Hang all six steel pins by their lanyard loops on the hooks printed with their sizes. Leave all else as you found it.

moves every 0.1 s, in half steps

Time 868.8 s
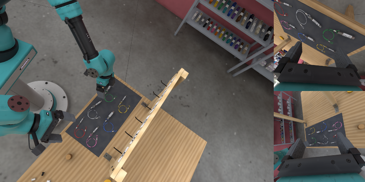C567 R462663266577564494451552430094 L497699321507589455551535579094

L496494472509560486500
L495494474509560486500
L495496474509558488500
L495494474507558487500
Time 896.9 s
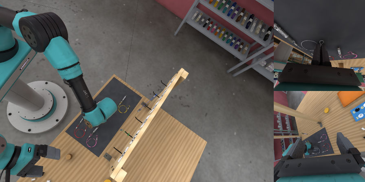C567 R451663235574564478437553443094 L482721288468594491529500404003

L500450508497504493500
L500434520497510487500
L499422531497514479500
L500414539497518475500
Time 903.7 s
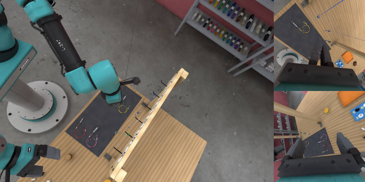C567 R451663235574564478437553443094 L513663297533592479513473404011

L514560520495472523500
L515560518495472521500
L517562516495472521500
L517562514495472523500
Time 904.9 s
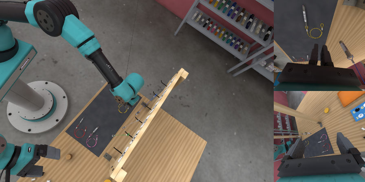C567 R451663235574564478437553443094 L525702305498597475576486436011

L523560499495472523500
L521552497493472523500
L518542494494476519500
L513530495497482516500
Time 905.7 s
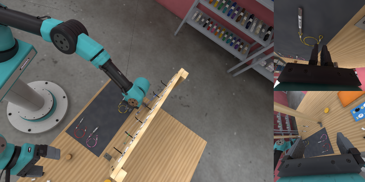C567 R451663235574564478437553443094 L531716304485593468591500459011

hold
hold
L497516493
L494532488
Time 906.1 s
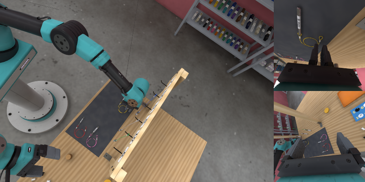C567 R451663235574564478437553443094 L530718303485593468591500458011

L494532490
L495520493
hold
hold
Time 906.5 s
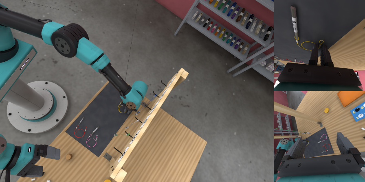C567 R451663235574564478437553443094 L530722302485593468591500458011

L500500500498500498489
hold
L502500500500500500500
L500502500
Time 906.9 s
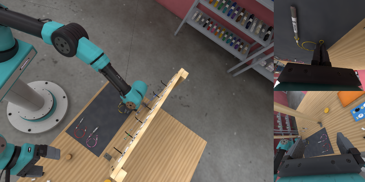C567 R451663235574564478437553443094 L530722302485593467591500458003

hold
hold
hold
L500484500
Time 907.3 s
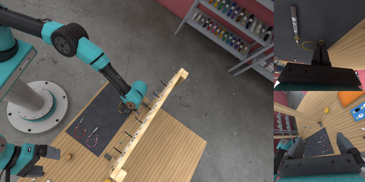C567 R451663235574564478437553443094 L530722302485593467591500458003

L500466500
L496442507502506492500
L490424518505514487500
L486406528506520481500
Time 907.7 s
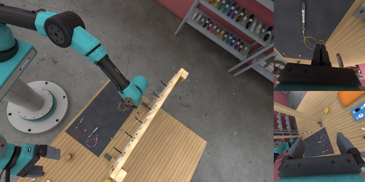C567 R451663235574564478437553443094 L528708304490595470588494452003

L482400533507526477500
L482394537508528473500
L482398537508526475500
L482398533508526475500
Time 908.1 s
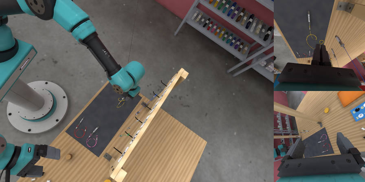C567 R451663235574564478437553443094 L524685312504597476574481435003

L485398531508526473500
L486396528508528473500
L488398524508528475500
L494400517508526475500
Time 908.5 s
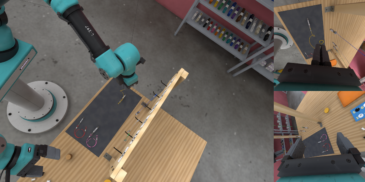C567 R451663235574564478437553443094 L521662318519596480554473420003

L494400509508526473500
L490410488508526475500
L485422466508526475500
L479442440508526473500
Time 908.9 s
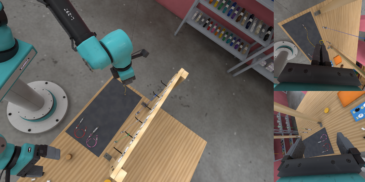C567 R451663235574564478437553443094 L519643313533592480531470410003

L472454422508526473500
L472462414508526475500
L472462414506528473500
L472462414506528473500
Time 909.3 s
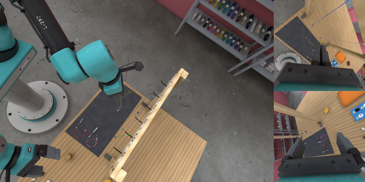C567 R451663235574564478437553443094 L512634295547585478505472404003

L472462414506526475500
L472462414506526475500
L472462414508526475500
L473464412507524477500
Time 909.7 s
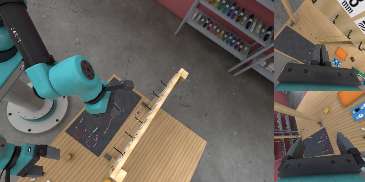C567 R451663235574564478437553443094 L507627278557578473484478404003

L474466412504518482500
L473470412
L472478414501502496500
L477486429
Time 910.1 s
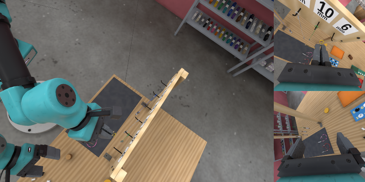C567 R451663235574564478437553443094 L501620259560574470475482405003

L483490449
L492496474
hold
hold
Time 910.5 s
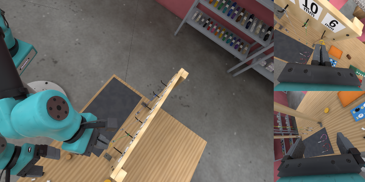C567 R451663235574564478437553443094 L499619252561573470474482405003

hold
hold
hold
hold
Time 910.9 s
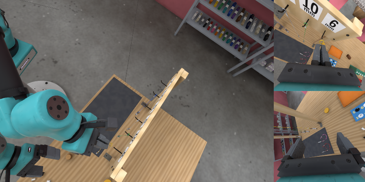C567 R451663235574564478437553443094 L499619252561573470475482405003

hold
L508508493
L515518487
L517524487
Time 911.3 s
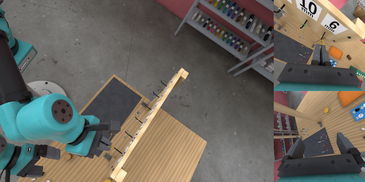C567 R451663235574564478437553443094 L500621250561573470475482405003

L512522490
L514518491
L515516489
L510510492
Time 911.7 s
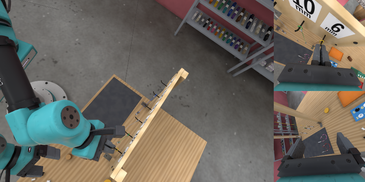C567 R451663235574564478437553443094 L504626248561573470475482405003

hold
hold
hold
hold
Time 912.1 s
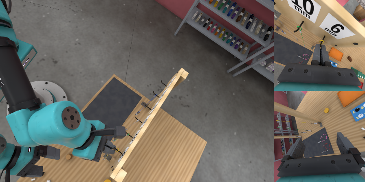C567 R451663235574564478437553443094 L504626248561573470475482405003

hold
L500500500500500500510
L500500500500500500508
hold
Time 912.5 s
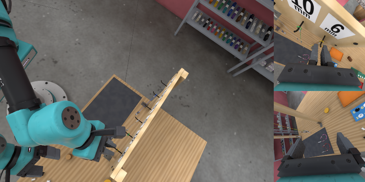C567 R451663235574564478437553443094 L504626248561573470475482405011

hold
L495500503
L486502509
L476504517497498503500
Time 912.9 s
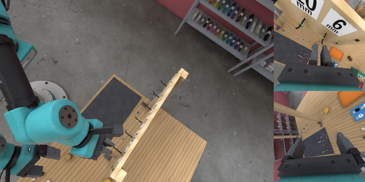C567 R451663235574564478437553443094 L502626249561573469475481405011

L466510523496490507500
L459520526493482511500
L457532525490476516500
L462542524489474520500
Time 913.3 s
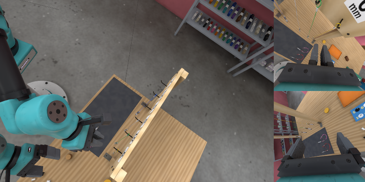C567 R451663235574564478437553443094 L494630254558577473488475404011

L465548521489472520500
L469554518489470520500
L472556514489470520500
L477558513489472520500
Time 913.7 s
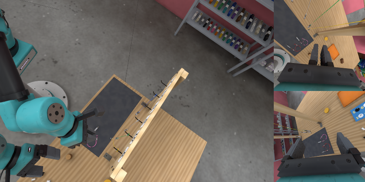C567 R451663235574564478437553443094 L487642258551583478514467407011

L481558512491472521500
L483562511491472521500
L486562507489472520500
L490560506487472520500
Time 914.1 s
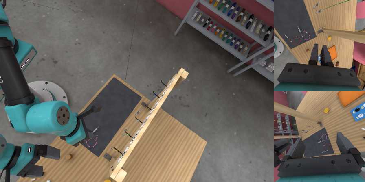C567 R451663235574564478437553443094 L483657260541589481541463417011

L491562504489472520500
L491564504489472520500
L495562503489472520500
L497562503489472520500
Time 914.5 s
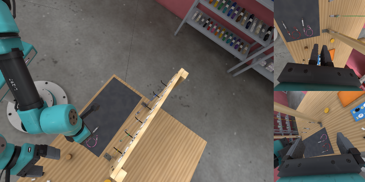C567 R451663235574564478437553443094 L482671261531593481563465431011

L498564502489472520500
L500562500490472518500
L502564500490472518500
L502562498489472520500
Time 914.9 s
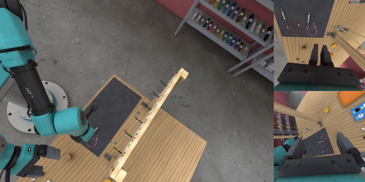C567 R451663235574564478437553443094 L482685261522595479581471450011

L505562497489472520500
L507566497489470520500
L509564498489470520500
L509564496487472520500
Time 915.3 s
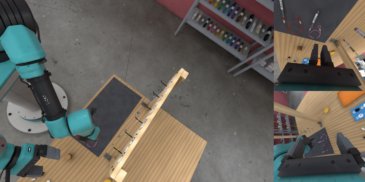C567 R451663235574564478437553443094 L484699260512596475594481472011

L513564495488472518500
L513562495490472518500
L516554493489472520500
L516544493490474518500
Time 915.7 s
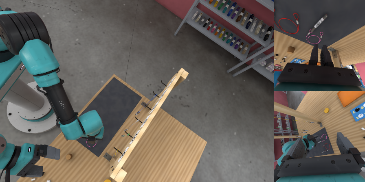C567 R451663235574564478437553443094 L487712259504595469600494494011

L512536494491478514500
L509522496493486511500
L504510499497494505500
hold
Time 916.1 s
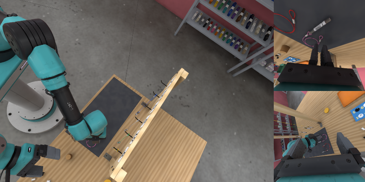C567 R451663235574564478437553443094 L488716258501594465600500503011

hold
hold
hold
hold
